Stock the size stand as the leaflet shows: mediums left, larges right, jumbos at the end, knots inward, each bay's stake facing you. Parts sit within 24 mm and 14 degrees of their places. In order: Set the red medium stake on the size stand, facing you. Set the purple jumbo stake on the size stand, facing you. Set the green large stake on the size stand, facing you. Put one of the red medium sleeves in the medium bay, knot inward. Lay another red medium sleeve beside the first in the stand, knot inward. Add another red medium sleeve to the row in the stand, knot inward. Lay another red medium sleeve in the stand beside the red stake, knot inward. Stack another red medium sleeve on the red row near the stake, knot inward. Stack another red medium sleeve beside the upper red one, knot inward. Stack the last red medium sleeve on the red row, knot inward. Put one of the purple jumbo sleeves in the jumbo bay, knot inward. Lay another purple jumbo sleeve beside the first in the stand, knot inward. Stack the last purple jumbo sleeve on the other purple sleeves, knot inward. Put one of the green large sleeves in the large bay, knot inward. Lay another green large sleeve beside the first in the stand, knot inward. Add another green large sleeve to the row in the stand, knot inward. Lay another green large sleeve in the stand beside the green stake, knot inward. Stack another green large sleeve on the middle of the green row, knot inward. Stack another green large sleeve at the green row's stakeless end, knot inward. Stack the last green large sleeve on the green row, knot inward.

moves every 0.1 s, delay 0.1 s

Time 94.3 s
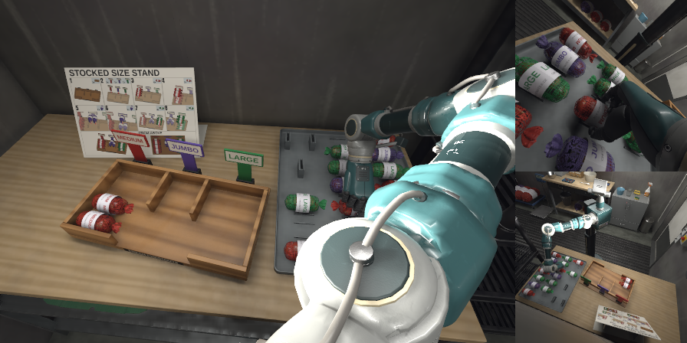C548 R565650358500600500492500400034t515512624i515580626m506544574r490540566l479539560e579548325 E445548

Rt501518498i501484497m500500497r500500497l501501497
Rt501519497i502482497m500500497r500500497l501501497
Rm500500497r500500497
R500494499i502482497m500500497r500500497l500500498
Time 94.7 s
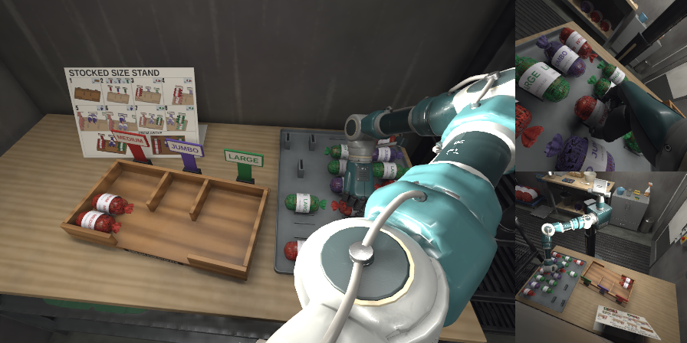C548 R565650358500600500492500400032t515514624i515579626m506544570r490540562l479540556e579548325 E445548

R500487499m500500497r500500497l500500498e506501493
R499476499500502500500e509497489
R496467500501504500500m500500497r500501497l500501498e510495488
R493456501501509499500e511492486
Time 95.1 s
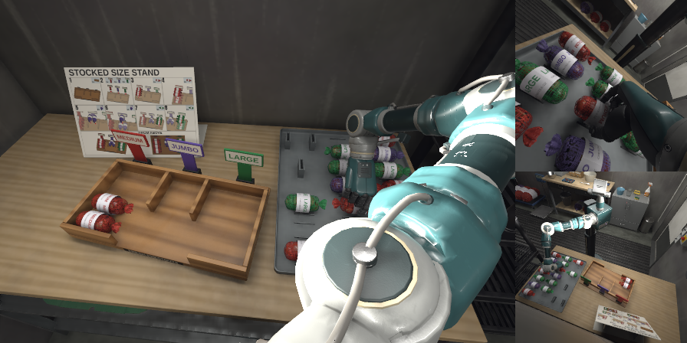C548 R565643358500600500490500400032t515515624i515579626m506544566r490540559l479540553e583546320 E445548

R488449503501515499500m500500497l500501498
R482444505502523500500
R478443507503529500500m500501499r500501499
R473443509503534499500
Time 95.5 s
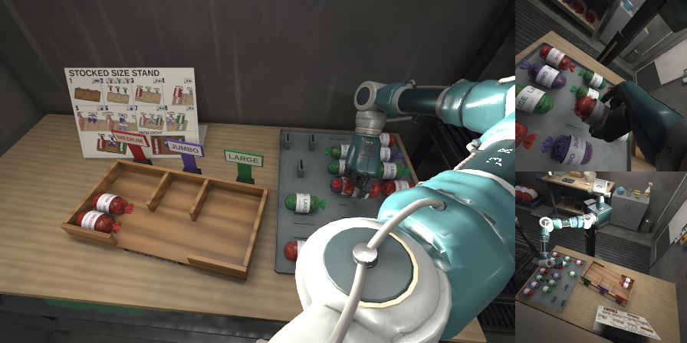C548 R560623360501600502467503406032t515515624i515579626m506544563r490541557l478542551e588542312 E445548

R469445510503538498500
R463453511503539498500r499502499
R458463512503540497500
R450475514502540497500
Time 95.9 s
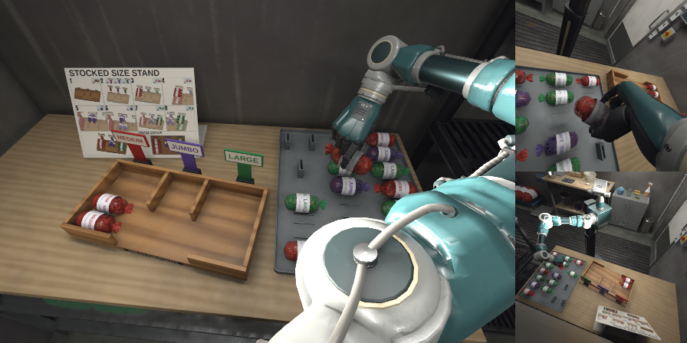C548 R547602365505600505424507435032t515515624i515579626m506545563r490543556l478542551e590539307 E445548

R444485516502540497500
R438494518502540497500
R435499518502540497500
R434500517502539497500
